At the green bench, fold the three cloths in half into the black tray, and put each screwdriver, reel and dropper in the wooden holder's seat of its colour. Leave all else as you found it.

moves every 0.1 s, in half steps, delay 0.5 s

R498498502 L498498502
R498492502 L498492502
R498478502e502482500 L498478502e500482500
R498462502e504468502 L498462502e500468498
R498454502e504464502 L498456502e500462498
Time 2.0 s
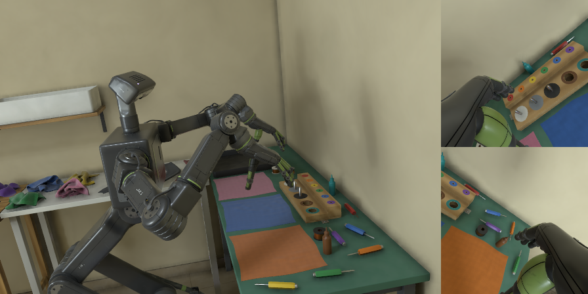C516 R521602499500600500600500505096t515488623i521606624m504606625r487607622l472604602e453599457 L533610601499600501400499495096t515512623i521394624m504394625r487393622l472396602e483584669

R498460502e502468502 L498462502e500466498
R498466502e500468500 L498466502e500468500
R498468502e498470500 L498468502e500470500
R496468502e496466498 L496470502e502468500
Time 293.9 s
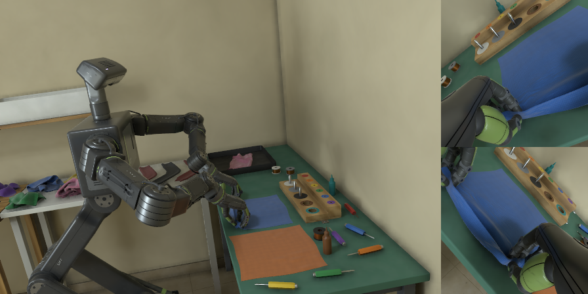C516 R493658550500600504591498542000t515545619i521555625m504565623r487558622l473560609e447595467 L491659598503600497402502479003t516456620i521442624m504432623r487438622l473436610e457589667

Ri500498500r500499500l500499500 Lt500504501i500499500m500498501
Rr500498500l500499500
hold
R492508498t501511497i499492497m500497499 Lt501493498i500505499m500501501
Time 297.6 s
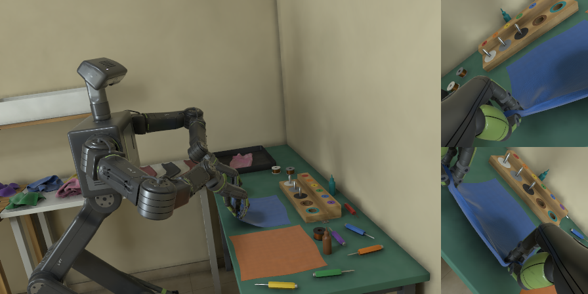C516 R495647550499600504591499542000t513545622i522552626m504558624r488549622l473551609e448589467 L493648598502600497402501479000t514453621i522443627m505439623r487446622l472444609e457582668

R522424504500502498500 L526424506498498498500
R518424506500504498500 L526424508498498498500
R516428510500504498500 L526426512498498498500
R510436518500506498500 L526434520498502498500
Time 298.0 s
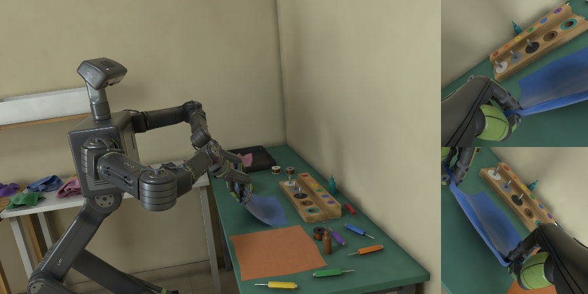C516 R500634550500600504591498542000t513545622i522552626m504558624r488549622l473551609e450583467 L498634598503600497403502476000t514453621i522443627m505439623r487446622l472444609e458575668

R502444528502510498500e522468528 L524444530500504496500
R495450550502516498500 L527450550498510496500
R487454572502520498500 L529456570498514496500
R483466586502524498500 L529466582498518496500
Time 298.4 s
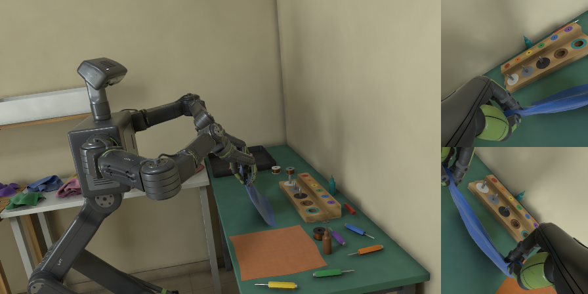C516 R505618551501600504592497540000t513545622i522552626m504558624r488549622l473551609e453577469 L504618599504600496404503473000t514453621i522443627m505439623r487446622l472444609e457566668

R483476586502524498500 L527476580500518498500
R485486580500522498500 L527486574500518500500
R487490576500522498500 L527490568500518500500
R487494576500522498500 L525494566500518498500
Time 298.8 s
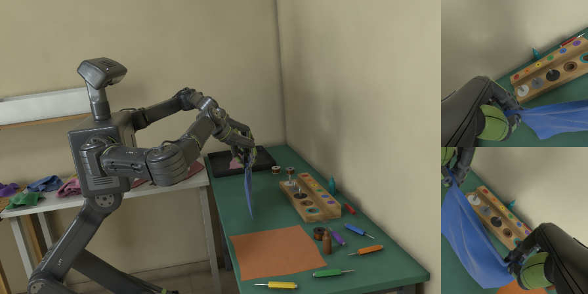C516 R507605557503600505594496533000t513545622i522552626m504558624r488549622l473551609e458570476 L510606605506600495403504477000t514453621i522443627m505439623r487446622l472444609e454561673

R487494576500522498500 L523494564500518498500
R487494578500522498500 L523494566502518500500
R487494580500520498500l500499500 L523496566502518500500
R487496580500520500500e497476600 L521496566500518500500
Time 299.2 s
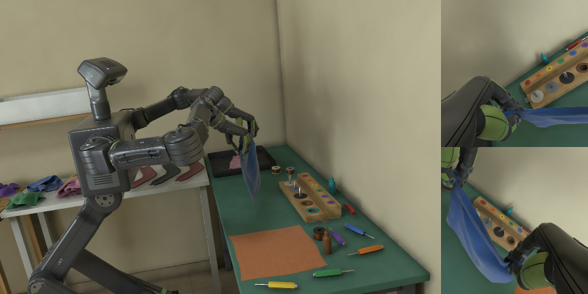C516 R504600576504600506599495516000t513545622i522552626m504558624r488549622l473551609e468565494 L517600622506600493401505491000t514453621i522443627m505439623r487446622l472444609e445562685

R489496578502520500500e489468598 L519498564500518500500
R493496550502514498500e489478566 L512498542500512498500
R494498516m500492496 L504496514
L500498498502500500500
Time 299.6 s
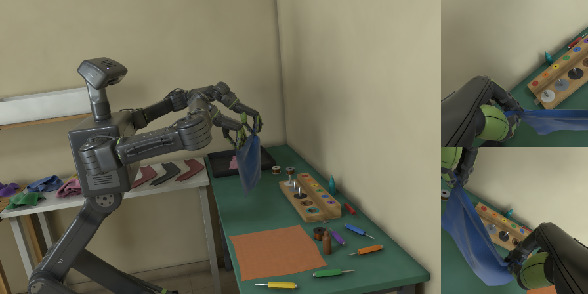C516 R501599593506600505600494498000t513545622i522552626m504558624r488549622l473551609e472561516 L522599636505600493400505505000t514453621i522443627m505439623r487446622l472444609e439564691

L500496494
hold
hold
hold
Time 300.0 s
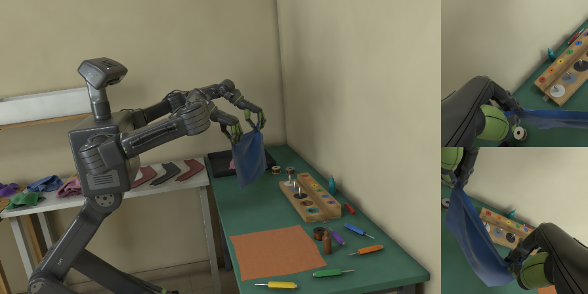C516 R500599610506600504599494485000t513545622i522552626m504558624r488549622l473550609e471556535 L526599649504600491402506517000t514453621i522443627m505439623r487446622l472444609e436567694

hold
hold
hold
hold
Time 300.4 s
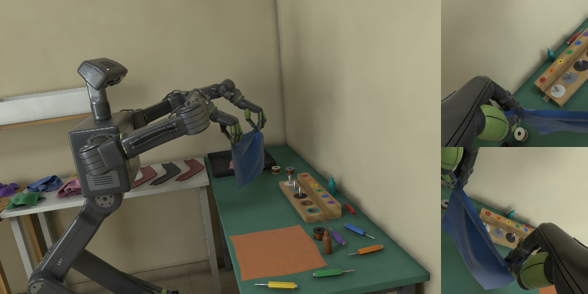C516 R499599610507600504599494484000t513545622i522553626m503557624r488549622l473550609e471556536 L526599649504600492402506517000t514453621i522443627m505439623r487446622l472444609e436567694

hold
hold
hold
hold
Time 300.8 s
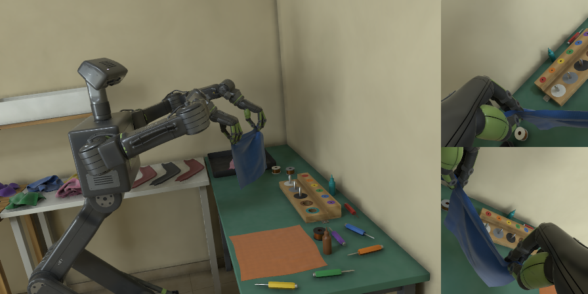C516 R499599610507600504599494484000t513545622i522553626m503557624r488549622l473550609e471556536 L526599649504600492402506517000t514453621i522443627m505439623r487446622l472444609e436567694

hold
hold
hold
hold
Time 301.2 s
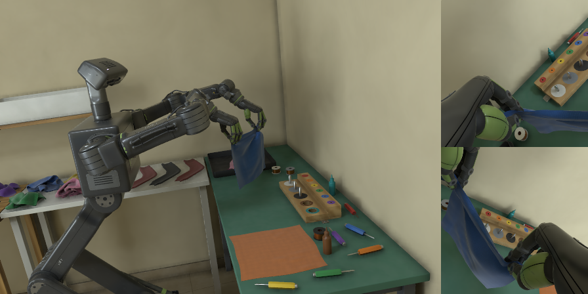C516 R499599610507600504599494484000t513545622i522553626m503557624r488549622l473550609e471556536 L526599649504600492402506517000t514453621i522443627m505439623r487446622l472444609e436567694

hold
hold
hold
hold
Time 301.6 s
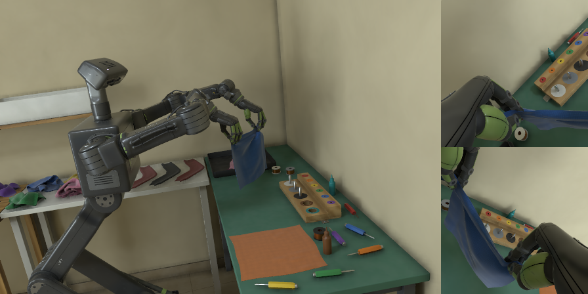C516 R499599610507600504599494484000t513545622i522553626m503557624r488549622l473550609e471556536 L526599649504600492402506517000t514453621i522443627m505439623r487446622l472444609e436567694

hold
hold
hold
hold
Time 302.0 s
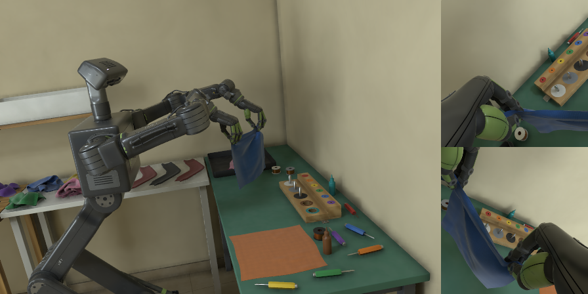C516 R499599610507600504599494484000t513545622i522553626m503557624r488549622l473550609e471556536 L526599649504600492402506517000t514453621i522443627m505439623r487446622l472444609e436567694

B502500505
B506500515
B510500528
R502500496 B514500539
B519500550
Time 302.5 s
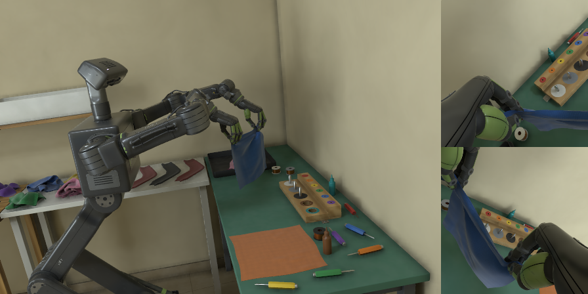C516 R499599610507600504599494484000t513545622i522553626m503557624r488549622l473550609e471556536 L526599649504600492402506517000t514453621i522443627m505439623r487446622l472444609e436567694

B522500559
B525501566
B526501570
B527501574
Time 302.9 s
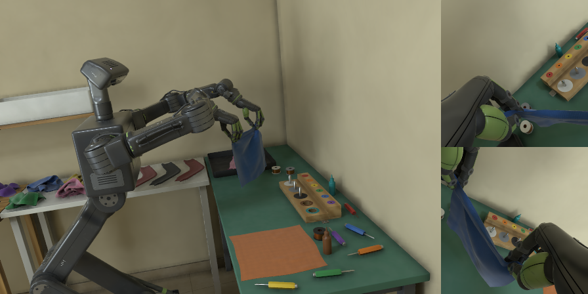C516 R500599617507600505599494490000t513545621i522552626m503557624r488549622l473550609e475556540 L525599658505600492401506511000t514453621i522443627m505439623r487446622l472444609e433567697

B528501575
B528501574
B526501570
B523500565
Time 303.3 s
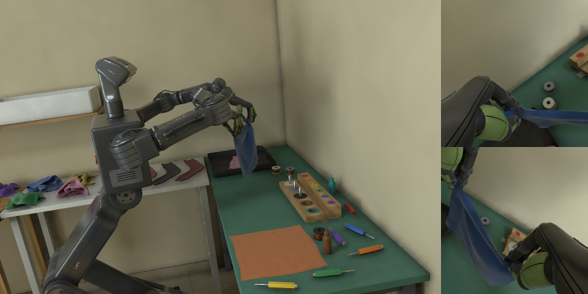C516 R501599640505600506599494509000t513545621i522552626m503557624r488549622l473550609e489556558 L518599685506600493400506493000t514453621i522443627m505439623r487446622l472444609e421567705

B521500558
B518500548
B514500537
B510500526
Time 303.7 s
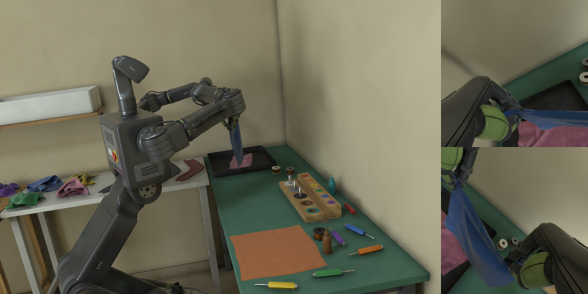C516 R495599668504600507595494531000t513546621i522552626m503557624r488549622l473550609e503556586 L502599715508600495405506470000t514453621i522443627m505439623r487446622l472444609e402567713

B505500514
Lm500506498
hold
Lr500501500
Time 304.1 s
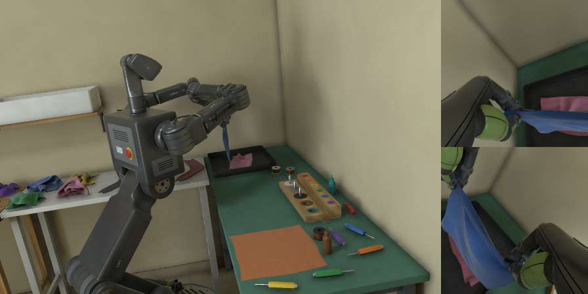C516 R487599687503600507588494547000t513546621i522552626m503557624r488549622l473550609e509555609 L486599735508600496411506455000t514453621i522443627m505439623r487446622l472444609e387567716

Lt506469481l500501500
Lm500506497
hold
hold
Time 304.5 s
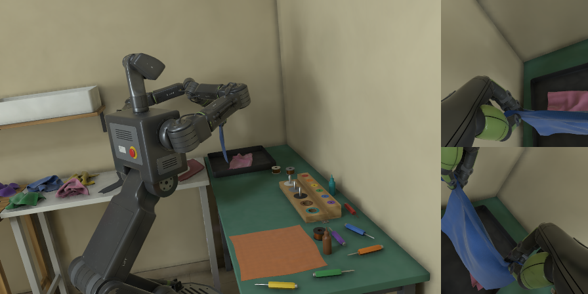C516 R485599691503600508586494550000t513546621i522552626m503557624r488549622l473550609e510555615 L482599738509600496413506452000t514453621i522443627m505439623r487446622l472444609e383567716

Lm500506498
hold
hold
R500498498500500500500 L500498498500500500500
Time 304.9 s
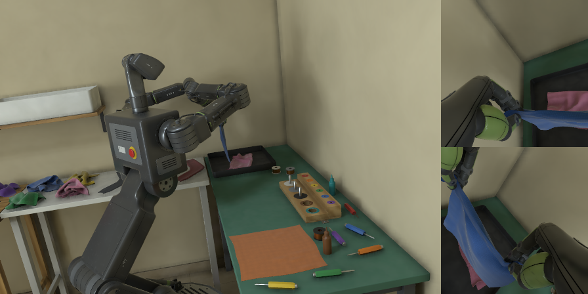C516 R485599691502600508587494550000t513546621i522552626m503557624r488549622l473550609e510555615 L482599738508600496413506452000t514452621i522443627m504439623r487447622l472445609e383567716

hold
hold
R502498494
hold
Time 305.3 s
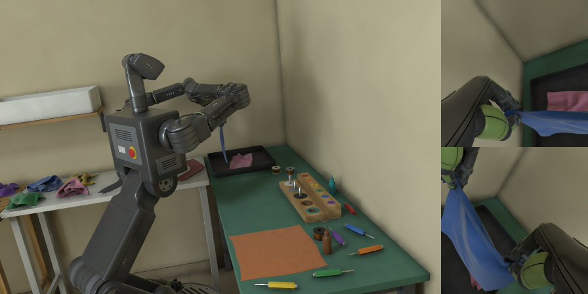C516 R485599691502600508587494550000t513546621i522552626m503557624r488549622l473550609e510556615 L482599738508600496413506452000t514452621i522443627m504440623r487447622l472445609e383567716

hold
hold
hold
hold
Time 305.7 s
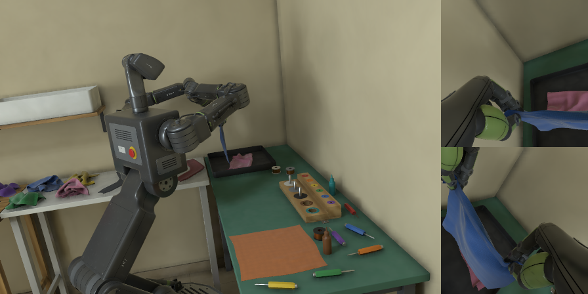C516 R485599691503600508587494549000t513546621i522552626m503557624r488549622l473550609e509555616 L482599738509600496413506452000t514452621i522443627m504441623r487447622l472445609e383567716

hold
hold
hold
hold
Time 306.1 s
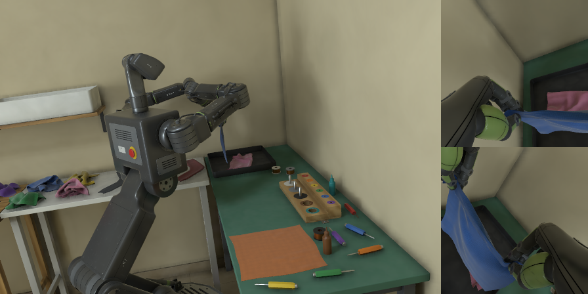C516 R485599691503600508587494549000t513546621i522552626m503557624r488549622l473550609e510555616 L482599738509600496413506452000t514452621i522443627m504441623r487447622l472445609e383567716

R492514496498498504500 L492512498500498504500
R484528498496498506500e494508508 L482526498498498506500
R484532500496498506500e492498506 L482534498496500506500
R488530500496498506500e496498502 L488532498498500506500
R496530496e500512504 L494528496
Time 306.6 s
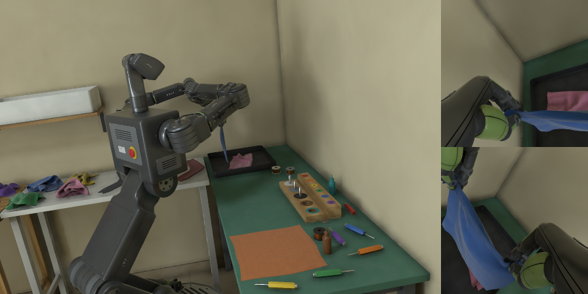C516 R485599691503600508587494549000t513546621i522552626m503557624r488549622l473550609e510555616 L482599738509600496413506452000t514452621i522443627m504441623r487447622l472445609e383567716

R500528496e504518502 L500526496
R506526496500498502500 L504526496
R510524496 L508524498
R516518496 L514516498
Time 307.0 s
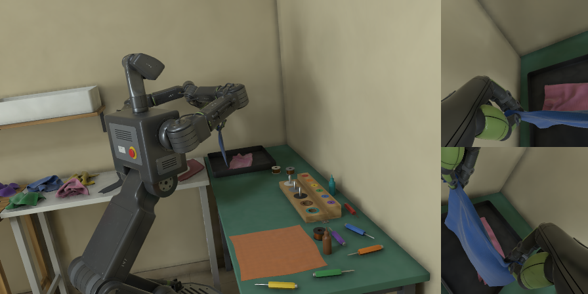C516 R482604692499600505587498550000t513546621i522552626m503557624r488549622l473550609e508556617 L478605739505600494412502452000t514452621i522443627m504441623r487447622l472445609e381568717

R520510498 L520510498
R526506498 L526506498
R532504498 L530504498
R534504498 L532504498500500500500
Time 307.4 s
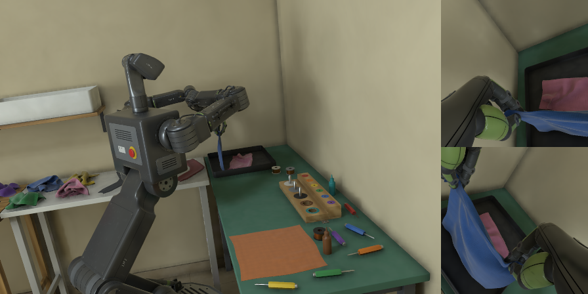C516 R482611692498600505587500550000t513546621i522552626m503557624r488549622l473550609e509558617 L478611738504600494413501451000t514452621i522443627m504441623r487447622l472445609e381570717

R532504498 L532504500
R530506498e514518490 L530506498
R528506498e514520490 L530506498
R528508498 L528508500
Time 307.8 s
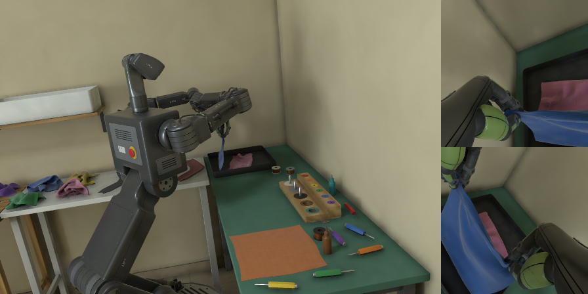C516 R487613692497600505586500550000t513546621i522552626m503557624r488549622l473550609e511560616 L483614739504600494413500451000t514452621i522443627m504441623r487447622l472445609e385572717

R528510498 L526510500
R524514498 L524514498
R522516498 L522516498
R520520496 L520520498500500500500
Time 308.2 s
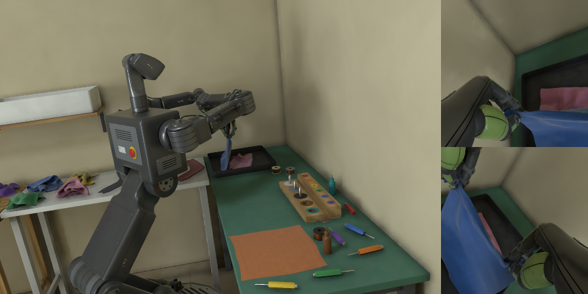C516 R494615692497600505586500550000t513546621i522552626m503557624r488549622l473550609e514562613 L490616739503600494413500451000t514452621i522443627m504441623r487447622l472445609e392572716

R518522496 L516520498
R510512498 L510512498
hold
R498498496
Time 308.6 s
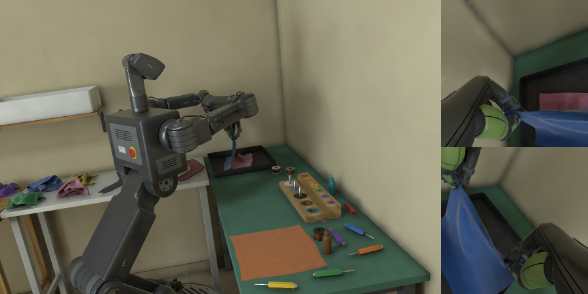C516 R500618693497600505586500550000t513546621i522552626m503557624r488549622l473550609e516565611 L496619739504600494413500451000t514452621i522443627m504441623r487447622l472445609e398574715

hold
R500498496
hold
hold
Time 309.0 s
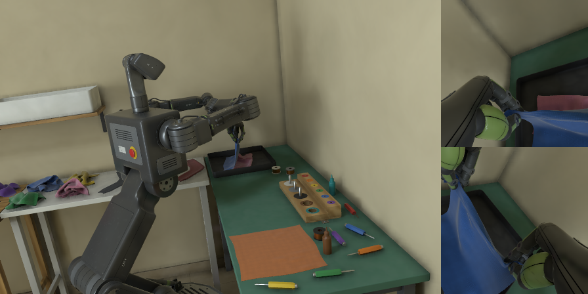C516 R503622693497600505586500550000t513546621i522552626m503557624r488549622l473550609e518567610 L499623739503600494413500451000t514452621i522443627m504441623r487447622l472445609e402576715

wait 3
R508506496500504500500 L512506498500498500500
R516514496500506500500 L524514498
R520518498500508500500 L528518498
R520518498500508500500 L528516498
R518518496500506500500 L526516498
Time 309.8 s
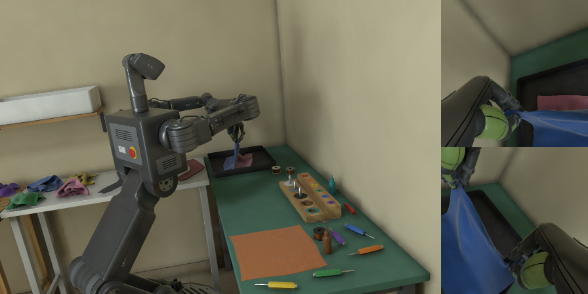C516 R503622693497600505586500550000t513546621i522552626m503557624r488549622l473550609e518567610 L499623739503600494413500451000t514452621i522443627m504441623r487447622l472445609e402576715

R518518496500506500500 L526516496500498500500
R518518496500506500500 L526518496
R520518498500504500500 L526518498
R522520498500504500500 L528520498
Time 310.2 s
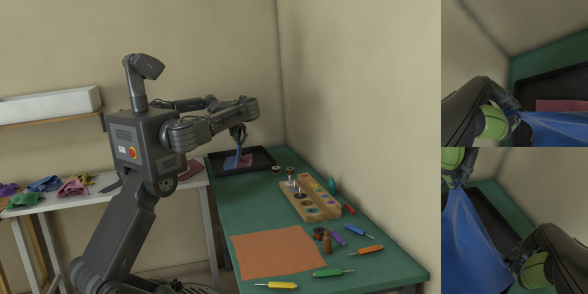C516 R507626693497600505589500545000t513546621i522552626m503557624r488549622l473550609e518569610 L505627740503600494413500451000t514452621i522443627m504441623r487447622l472445609e408577713

R524520496500504500500 L530520496
R522520496 L530520496
R520520496500502498500 L526520496
R514518496 L518520496
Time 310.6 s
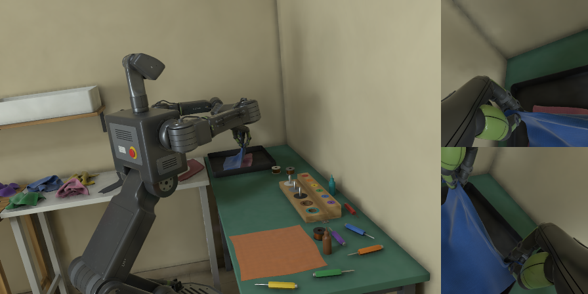C516 R510630693497600504591500542000t513546621i522552626m503557624r488549622l473550609e518571610 L510630740503600494413500450000t514452621i522443627m504440623r487447622l472445609e413579711

R504518498502502500500 L510518498
R494518498 L498516498
R486516496 L486514496
R480514498 L480514498
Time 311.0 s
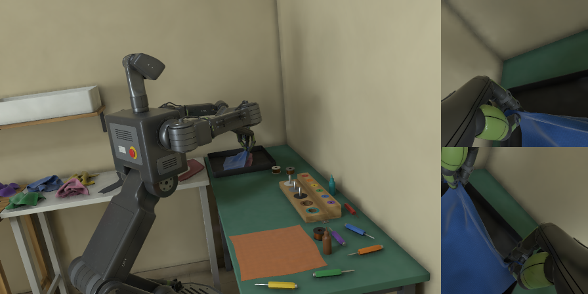C516 R515636693498600504592501540000t513546621i522552626m503557624r488549622l473550609e519574610 L517636739503600494413500450000t514452621i522443627m504440623r487447622l472445609e421582707

R476514498 L478514500
R476514498 L478512500
R476514498 L476512498
R476512498 L474512498
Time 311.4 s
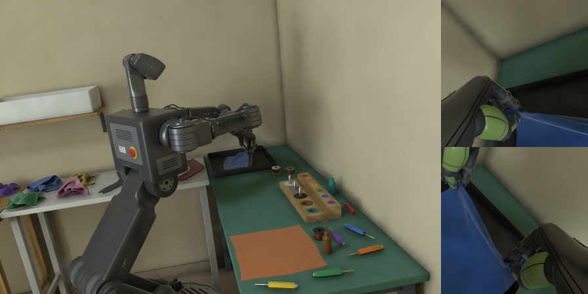C516 R516640693498600505592500538000t513546621i522552626m503557624r488549622l473550609e519576610 L518640739503600494413500450000t514452621i522443627m504440623r487447622l472445609e425584704

R474510498 L472510498
R472510498 L470508498
R472510498 L472508498
R482504496 L484504498
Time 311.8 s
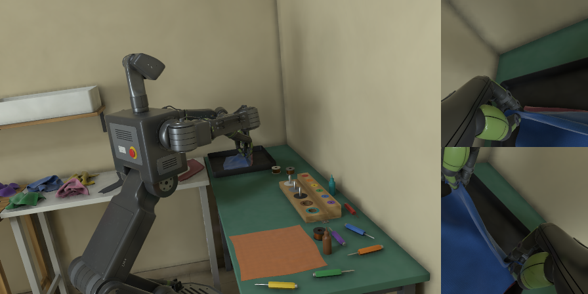C516 R511644693498600505592500538000t513546621i522552626m503557624r488549622l473550609e517578611 L514644740503600494413500450000t514452621i522443627m504440623r487447622l472445609e420586707

R494500496
hold
hold
hold
